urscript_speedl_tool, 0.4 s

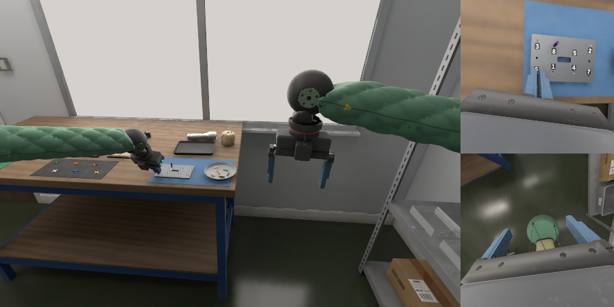R 159 321 465, 0 100 0, 98 0 -19, 110. L -305 520 824, 13 87 49, 97 0 -26, 4. Camera 551, 0 47 88, 100 0 0

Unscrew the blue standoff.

speedl(in_tool([0.000, 0.000, 0.000, 0.00, 0.00, 0.00]), a=5) # right
rq_move(0) # right
speedl(in_tool([0.002, 0.006, -0.001, 0.76, 0.00, -1.31]), a=5) # left
rq_move(254) # left
